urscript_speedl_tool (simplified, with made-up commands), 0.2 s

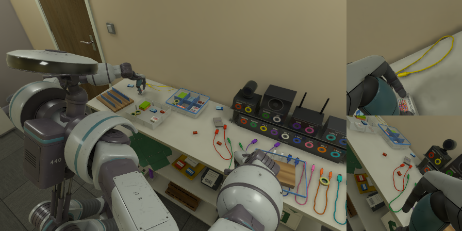R 239 779 510, 1 100 0, 10 0 100, 19, tips 21 31 153, 23 86 155, 9 55 93. L -286 903 1383, 1 100 1, -36 1 -93, 18, tips 21 -31 153, 23 -84 155, 9 -54 80. Base. Camera 943, -3 65 76, 100 5 0

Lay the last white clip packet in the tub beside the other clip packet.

right: speedl(in_tool([0.000, 0.000, 0.000, 0.00, 0.00, 0.00]), a=5)
right: rq_move(215)
right: set_thumb([0.000, 0.000, 0.000])
right: set_index([0.000, 0.000, 0.000])
right: set_middle([0.000, 0.000, 0.000])
left: speedl(in_tool([0.004, 0.004, -0.094, 0.00, 0.00, 0.00]), a=5)
left: rq_move(249)
left: set_thumb([0.000, 0.000, 0.000])
left: set_index([0.000, 0.000, 0.000])
left: set_middle([0.000, -0.010, -0.002])
set_base([0.000, 0.000, 0.00])
